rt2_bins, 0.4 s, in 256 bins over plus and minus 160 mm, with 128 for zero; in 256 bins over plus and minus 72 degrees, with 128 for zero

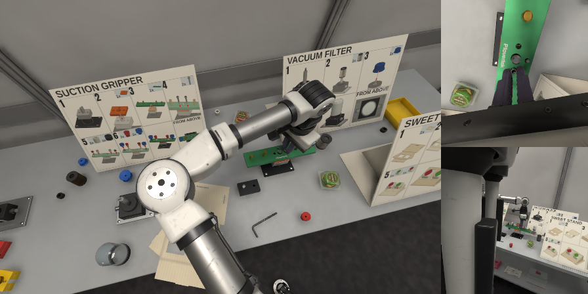R 571 -356 96, 0 0 -100, 100 -1 0, 9. Base. Camera 445 -16 655, 41 -27 -87, -60 -80 -4

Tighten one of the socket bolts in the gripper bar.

0 125 130 128 128 129 39 255 128 128 128
